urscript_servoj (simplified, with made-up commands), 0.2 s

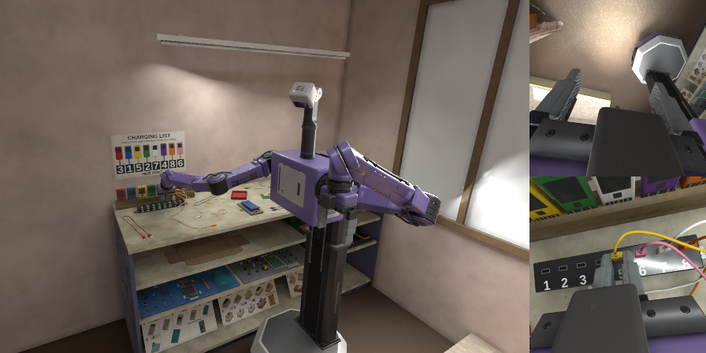R joints 72 2 -94 65 -106 58 -164, 507 -712 66, 2 -64 -77, -100 -1 -1, 15. L joints 70 105 144 116 37 165 124, 308 462 349, 0 0 -100, 0 -100 0, 94. Torso joints 753. Base. Camera 892 1039 753, -49 -81 -30, -86 51 4
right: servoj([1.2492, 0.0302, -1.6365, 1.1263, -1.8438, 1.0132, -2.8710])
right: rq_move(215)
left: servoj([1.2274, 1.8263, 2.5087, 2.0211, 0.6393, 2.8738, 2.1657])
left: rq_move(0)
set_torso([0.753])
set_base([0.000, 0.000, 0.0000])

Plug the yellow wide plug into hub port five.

right: servoj([1.2459, 0.0329, -1.6308, 1.1227, -1.8342, 1.0026, -2.8773])
right: rq_move(255)
set_base([0.000, 0.000, -0.0004])
